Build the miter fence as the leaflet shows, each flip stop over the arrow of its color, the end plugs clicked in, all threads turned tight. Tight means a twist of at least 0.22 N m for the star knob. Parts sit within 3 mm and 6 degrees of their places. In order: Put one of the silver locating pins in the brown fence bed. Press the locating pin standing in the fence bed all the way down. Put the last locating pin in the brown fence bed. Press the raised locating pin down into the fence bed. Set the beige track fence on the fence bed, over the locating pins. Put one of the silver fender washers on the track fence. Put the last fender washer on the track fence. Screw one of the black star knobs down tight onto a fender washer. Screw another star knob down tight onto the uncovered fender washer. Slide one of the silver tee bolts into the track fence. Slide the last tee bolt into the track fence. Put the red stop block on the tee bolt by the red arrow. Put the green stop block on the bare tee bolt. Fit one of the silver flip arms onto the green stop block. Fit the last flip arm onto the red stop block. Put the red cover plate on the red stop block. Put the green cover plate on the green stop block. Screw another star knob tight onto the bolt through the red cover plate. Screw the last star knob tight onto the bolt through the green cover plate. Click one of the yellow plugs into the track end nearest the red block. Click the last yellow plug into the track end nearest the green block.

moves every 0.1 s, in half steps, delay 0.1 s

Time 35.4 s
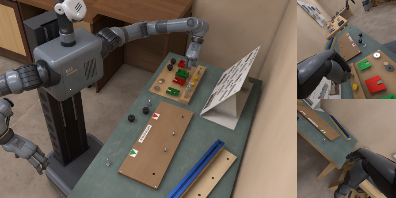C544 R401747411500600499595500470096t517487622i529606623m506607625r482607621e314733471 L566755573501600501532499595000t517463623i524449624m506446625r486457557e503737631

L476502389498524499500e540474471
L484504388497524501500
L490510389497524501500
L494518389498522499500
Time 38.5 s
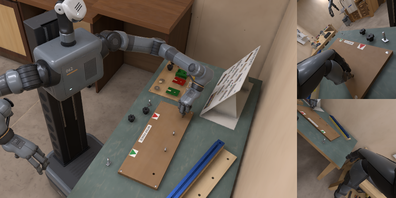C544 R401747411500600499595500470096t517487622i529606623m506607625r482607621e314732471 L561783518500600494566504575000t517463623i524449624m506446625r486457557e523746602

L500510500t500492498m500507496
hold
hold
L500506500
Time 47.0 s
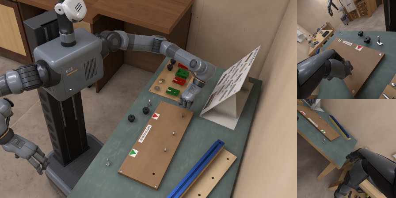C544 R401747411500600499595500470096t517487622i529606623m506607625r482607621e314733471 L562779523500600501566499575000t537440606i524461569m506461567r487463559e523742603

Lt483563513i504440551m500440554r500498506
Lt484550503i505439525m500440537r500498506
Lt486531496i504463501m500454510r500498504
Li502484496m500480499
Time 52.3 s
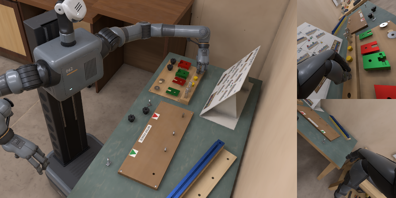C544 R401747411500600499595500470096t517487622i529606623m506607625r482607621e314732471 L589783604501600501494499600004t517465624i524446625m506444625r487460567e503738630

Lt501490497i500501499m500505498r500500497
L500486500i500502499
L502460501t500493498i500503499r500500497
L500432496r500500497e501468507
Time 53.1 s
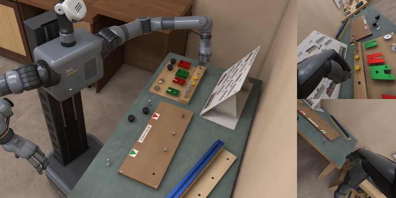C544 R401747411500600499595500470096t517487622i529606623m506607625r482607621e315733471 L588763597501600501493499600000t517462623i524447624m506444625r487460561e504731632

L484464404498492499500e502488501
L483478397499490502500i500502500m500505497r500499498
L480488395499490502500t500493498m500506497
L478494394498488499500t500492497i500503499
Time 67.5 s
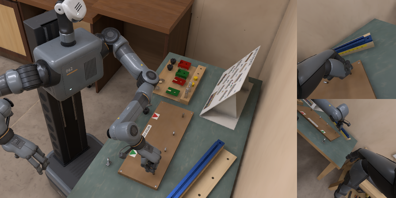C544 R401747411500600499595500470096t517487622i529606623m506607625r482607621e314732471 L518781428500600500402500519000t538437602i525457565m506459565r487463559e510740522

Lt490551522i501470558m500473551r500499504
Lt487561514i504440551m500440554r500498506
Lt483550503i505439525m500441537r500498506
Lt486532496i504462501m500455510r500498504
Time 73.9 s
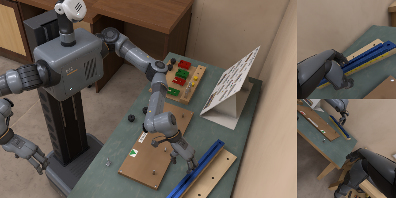C544 R401747411500600499595500470096t517487622i529606623m506607625r482607621e314732471 L553772429500600501414500551055t517485623i527414625m506414624r487460566e520732531

L574514500500520500500i500503500m500502500
L545522501500512500500
L518518500498506499500
hold
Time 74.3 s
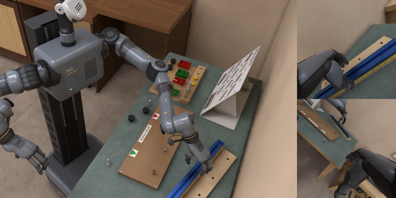C544 R401747411500600499595500470096t517487622i529606623m506607625r482607621e314733471 L567776430500600501422500562057t517490624i527416625m506416624r487460567e521731531

hold
hold
hold
L500516500
L500528500
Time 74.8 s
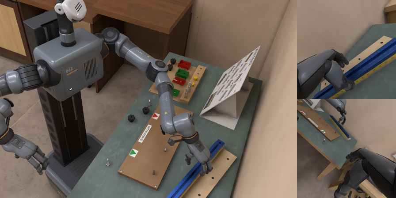C544 R401747411500600499595500470096t517487622i529606623m506607625r482607621e314732471 L567776430500600500422500562057t517490624i527417625m506416624r487460567e521732531

L500536500
L502536501
L500534500
L498530499
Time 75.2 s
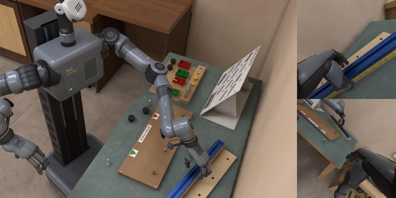C544 R401747411500600499595500470096t517487622i529606623m506607625r482607621e314732471 L568783430500600500422500562057t517490624i527417625m506416624r487460567e520735531

L500518500
hold
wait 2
Lt500496500i500505500m500505500
hold
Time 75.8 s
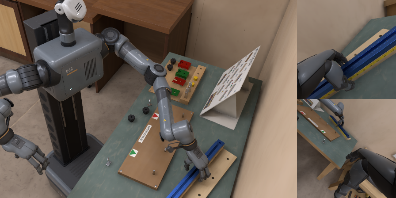C544 R401747411500600499595500470096t517487622i529606623m506607625r482607621e314732471 L567787430500600500422500562057t517490624i527417625m506416624r487460567e519737531

Lt500496500i500505500m500505500
Lt500496500i500505500m500505500
Lt500496500i499505500m500505500
Lt500496500i499505500m500505500
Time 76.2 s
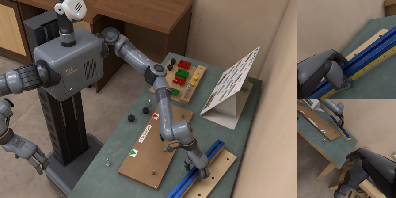C544 R401747411500600499595500470096t517487622i529606623m506607625r482607621e314732471 L567787430500600500422500562047t517486624i526422625m506422625r487460567e519737531

Lt500496500i499506500m500505500
Lt500496500i499506500m500505500
Lt500496500i499506500m500505500
Lt500495500i500501500m500499500
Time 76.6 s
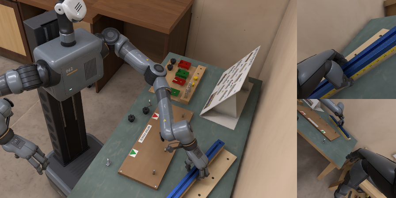C544 R401747411500600499595500470096t517487622i529606623m506607625r482607621e314732471 L568787430501600500422500562037t517481624i526428625m506428625r487460567e519737531

Lt500495500m500499500
Lt500491498i499508498m500506498r500500499
L499500502t502471490i498520494m500517494r500500497
Lt505455478i498529489m500525489
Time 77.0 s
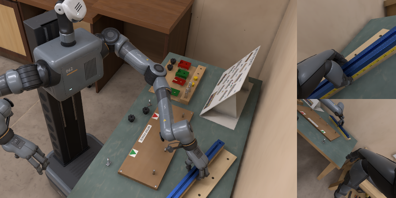C544 R401747411500600499595500470096t517487622i529606623m506607625r482607621e314732471 L567787430501600500422500562033t517477624i526428625m506428625r487460567e519737531

L499496502t507451474i497531488m500527488r500500497
L499488502t508450474i497531488r500500497
L499478502t508451474m500527488r500500497
L500464500r500500497
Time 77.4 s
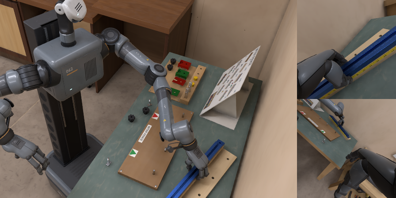C544 R401747411500600499595500470096t517487622i529606623m506607625r482607621e314733471 L567787430500600500422500562029t516476623i526430625m506430624r487460563e519737531

L500452500t508450473r500500497
L497446501
L496442500m500527487r500499497e509472505
L497448501
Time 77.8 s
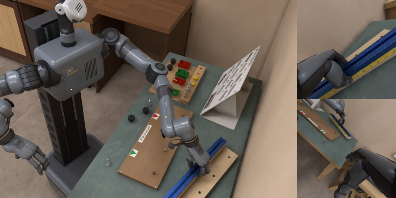C544 R401747411500600499595500470096t517487622i529606623m506607625r482607621e314732471 L568780430500600500422500562029t515476623i526431625m506430625r487460560e520734531

L501460503
Lt510451473r500499499
L497488501
hold
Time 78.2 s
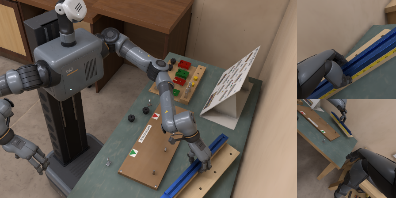C544 R401747411500600499595500470096t517487622i529606623m506607625r482607621e314733471 L568774430500600500422500562029t515476623i526431625m506430625r487459557e521730532

hold
hold
hold
hold
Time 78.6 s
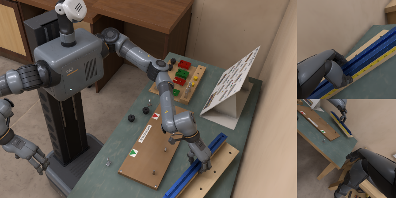C544 R401747411500600499595500470096t517487622i529606623m506607625r482607621e314733471 L568774430500600500422500562029t516476623i526430625m506430625r487458557e521730531

L496488503
hold
hold
hold
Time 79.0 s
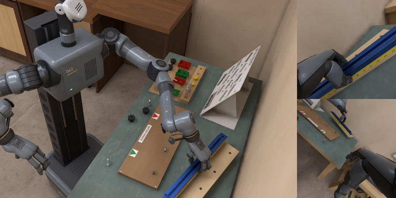C544 R401747411500600499595500470096t517487622i529606623m506607625r482607621e314733471 L567773430500600500422500562029t516476623i526430625m506430625r487458557e521730532

L495474506
L488458514
L474452534497496496500
L459462553497492496500
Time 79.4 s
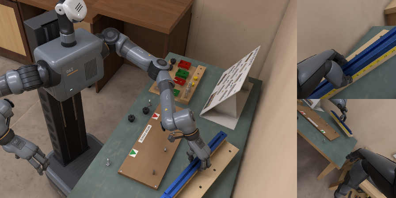C544 R401747411500600500595500470096t517487622i529606623m506607625r482607621e314733471 L566770431500600500422500562029t516476623i526430625m506430625r487458557e523729533

L451476565499490497500
L445484571498488499500e526508567
L443492572498488499500t510451473m500527486r500499499e521510565
L440494573501488498500e514512559
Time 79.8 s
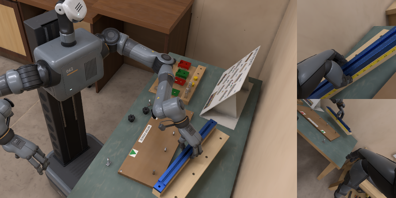C544 R401747411500600499595500470096t517487622i529606623m506607625r482607621e314733471 L557765443502600499418502557029t516476623i526430625m506430625r487458557e529732547

L441494571501490498500e511510553
L443494572499490497500e509508552
L443494572499488497500e507508548
L443494572501488498500e503508542
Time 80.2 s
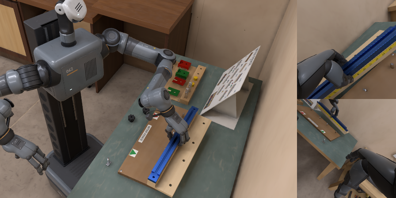C544 R401747411500600500595500470096t517487622i529606623m506607625r482607621e314733471 L544766458504600499413504550029t519476623i526430625m506431625r486457556e532734560

L443492572501488498500e501508541
L445494568501488498500e501504537
L451502560501490498500e500506531
L462508548501492498500e498510526
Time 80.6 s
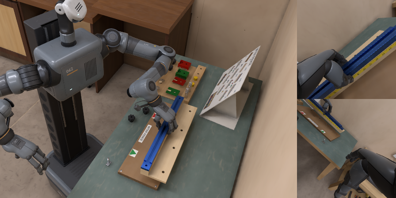C544 R401747411500600499595500470096t517487622i529606623m506607625r482607621e314733471 L532766473505600499409505542029t520476623i526430625m506431625r486457556e532736569

L475516530e497508514
L488520514t505451474i497532487
L494518503
L497512501
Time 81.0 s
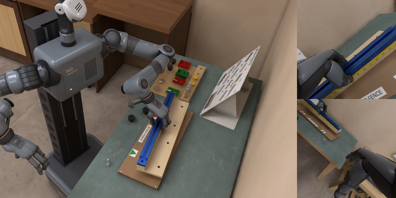C544 R401747411500600499595500470096t517487622i529606623m506607625r482607621e314733471 L527770480506600500408505539029t519476623i526430625m506431625r486457556e532739574

L497504501
hold
hold
hold
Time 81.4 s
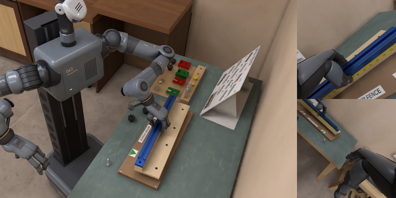C544 R401747411500600499595500470096t517487622i529606623m506607625r482607621e314733471 L526773480505600500408505539029t518476623i526430625m506431625r486457556e531740574

hold
hold
L499494502
hold
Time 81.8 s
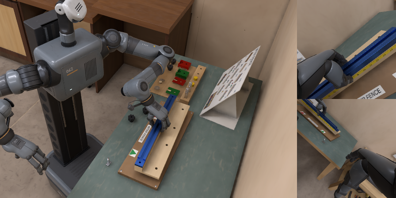C544 R401747411500600499595500470096t517487622i529606623m506607625r482607621e314733471 L526773480505600500408505539029t518476623i526430625m506431625r486457556e531740574

L499494502499502497500
L497494501498504499500
L497494501498504499500
L499494502498504499500
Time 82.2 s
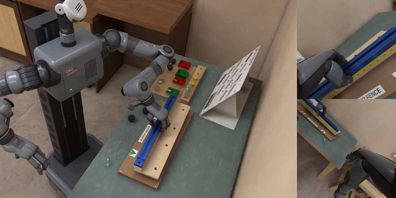C544 R401747411500600499595500470096t517487622i529606623m506607625r482607621e314733471 L526774480505600499409505541029t518476623i526430625m506431625r486457556e531740575

hold
hold
hold
L497494501499502497500
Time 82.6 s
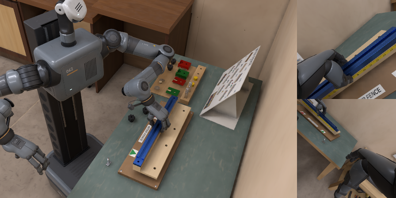C544 R401747411500600499595500470096t517487622i529606623m506607625r482607621e314733471 L526774480505600499409505542029t518476623i526430625m506431625r486457556e531740576

hold
hold
L499492502498500499500
hold
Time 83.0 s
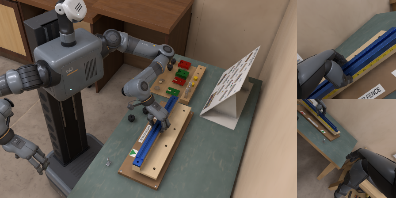C544 R401747411500600499595500470096t517487622i529606623m506607625r482607621e314733471 L526774480506600499410506543029t518476623i526430625m506431625r486457556e531740576

hold
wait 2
L499494502
L499498502
L499500502498502499500
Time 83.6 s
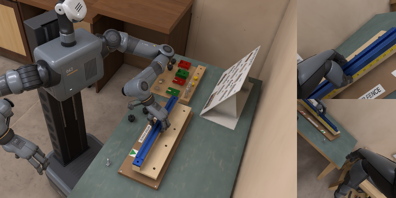C544 R401747411500600499595500470096t517487622i529606623m506607625r482607621e314733471 L526774480505600498410506543029t518476623i526430625m506431625r486457556e531740576

L499500502
L497500501
L497498501
hold
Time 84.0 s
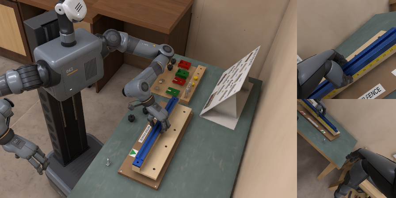C544 R401747411500600499595500470096t517487622i529606623m506607625r482607621e314733471 L527776480505600498410506544029t518476623i526430625m506431625r486457556e531740577

hold
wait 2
L502492501
L504492502
L503492504
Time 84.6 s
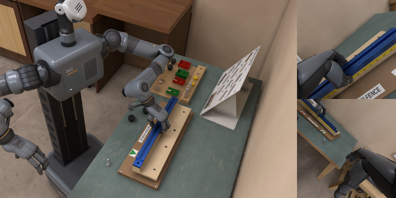C544 R401747411500600499595500470096t517487622i529606623m506607625r482607621e314733471 L527776480505600498410506544029t518476623i526430625m506431625r486457556e531741577

L502494505
L501494507
L498494508498500499500
L495496506t505451474
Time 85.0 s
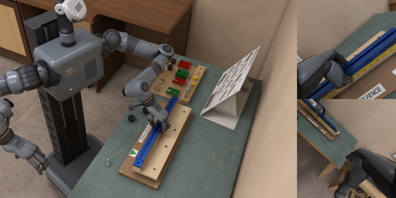C544 R401747411500600499595500470096t517487622i529606623m506607625r482607621e314733471 L527776480505600498410506544029t518476623i526430625m506431625r486457556e531740578

L495496506
L494494503
L495494502
L497494501499500502500
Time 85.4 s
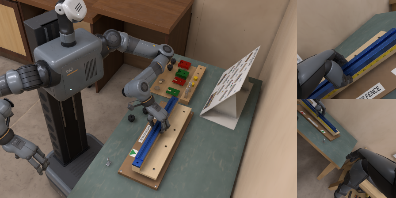C544 R401747411500600499595500470096t517487622i529606623m506607625r482607621e314733471 L526776481505600497410506543029t517476623i526430625m506431625r486457556e531741578

L499494497
L500496496
L501494494498500499500
L500492496
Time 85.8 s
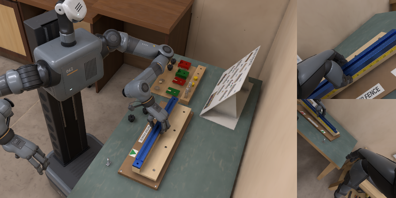C544 R401747411500600499595500470096t517487622i529606623m506607625r482607621e315733471 L526777480504600497410505543029t517476623i526430625m506431625r486457556e531741577

L499492497
L496494498
L493494501498502499500
hold
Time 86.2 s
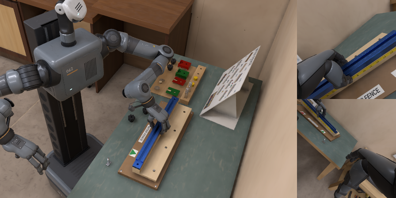C544 R401747411500600499595500470096t517487622i529606623m506607625r482607621e315733471 L527777480504600497410505542029t516476623i526431625m506431625r486457556e531741577

L492492503
L494492503
L495492504498502499500
L500494504
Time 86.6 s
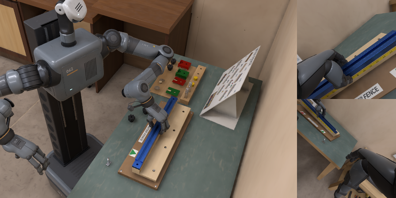C544 R401747411500600499595500470096t517487622i529606623m506607625r482607621e315733471 L526777480504600496410505543029t516476623i526430625m506431625r486457556e530742577

L503494504
L503492504
hold
hold
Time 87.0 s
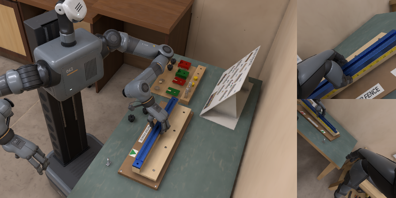C544 R401747411500600499595500470096t517487622i529606623m506607625r482607621e314733471 L526777480504600496410505543029t516476623i526431625m506431625r486457556e530742578

Lt508451474
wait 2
L497502501497500501500
L497510501496500500500
L499512502
L500508500498500499500
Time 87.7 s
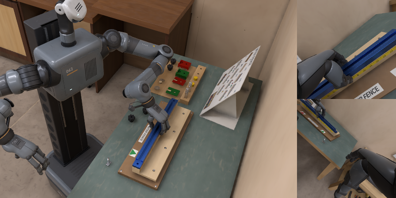C544 R401747411500600499595500470096t517487622i529606623m506607625r482607621e314733471 L526779480503600495410505543029t517476623i526431625m506431625r486457556e530742579

L498506499498500499500
L497504501
L497498501498500499500
Le503492499
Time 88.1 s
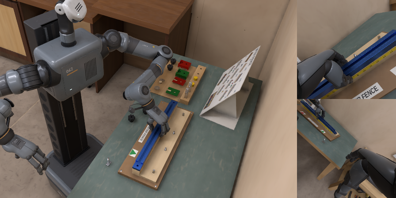C544 R401747411500600499595500470096t517487622i529606623m506607625r482607621e314733471 L527782480503600494410506543029t517476623i526431625m506431625r486457556e529744580

hold
hold
L497500501500500500500t505461484i498524491m500521490
Lt502486497i499508498m500507498
Lt500501500i500499500m500499500
